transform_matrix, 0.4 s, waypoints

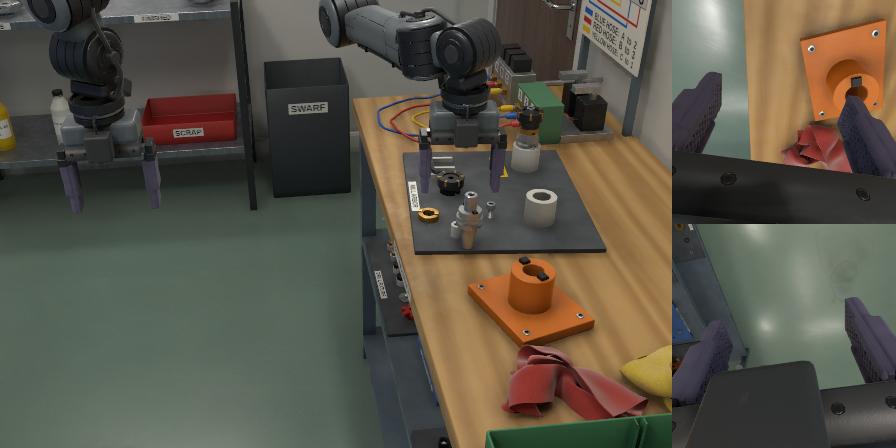R 531 -64 253, 0 0 -100, 0 -100 0, 94. L 481 432 213, 0 0 -100, 13 99 0, 94. Base. Camera 1476 160 764, -85 7 -52, 10 99 -3
right matrix: 1.000 0.000 -0.001 0.531 0.000 -1.000 0.000 -0.064 -0.001 0.000 -1.000 0.253; gripper: 0.094
left matrix: -0.992 0.128 0.001 0.481 0.128 0.992 0.000 0.432 -0.001 0.000 -1.000 0.213; gripper: 0.094
base: 0.000 0.000 0.000

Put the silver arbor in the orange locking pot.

left matrix: -0.842 0.539 0.002 0.382 0.539 0.842 -0.004 0.482 -0.004 -0.002 -1.000 0.175; gripper: 0.039
